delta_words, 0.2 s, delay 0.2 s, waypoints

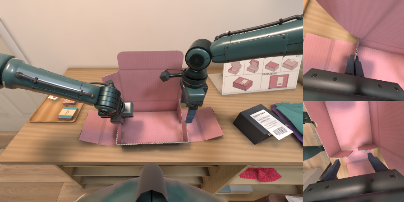R 123 379 340, 1 100 1, -3 -1 100, 84. L -121 453 372, -1 89 46, 100 0 4, 2. Base. Head 0 45. Camera 498, 0 70 71, 100 0 0

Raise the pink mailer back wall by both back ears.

R right 1 down 1 away 2 tipaway 0 L left 1 down 8 near 2 tipnear 2 close 2 B499500500
